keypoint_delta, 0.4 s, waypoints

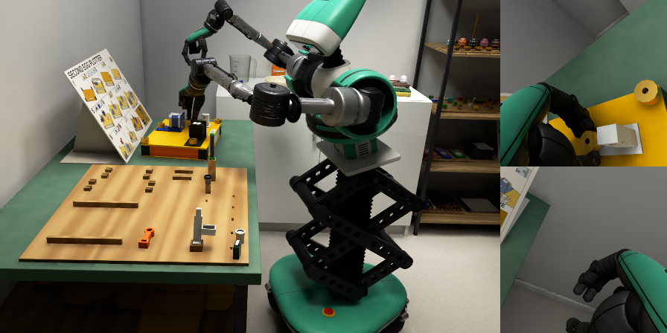R -198 325 1821, 0 100 0, -98 0 18, 26, tips 15 26 124, 24 68 125, 7 67 125, -10 40 66, -22 39 59. L -178 463 1529, -16 98 -6, 28 -1 -96, 23, tips 15 -27 124, 24 -65 125, 7 -64 124, -10 -40 58, -22 -41 53. Base. Camera 1378, 1 38 92, 100 -3 0

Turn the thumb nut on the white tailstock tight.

R500500500t500500500r500500500l500500500 L497499507514500505500500473t502488497i499504499m500502500r500500505l500501504 B500500500
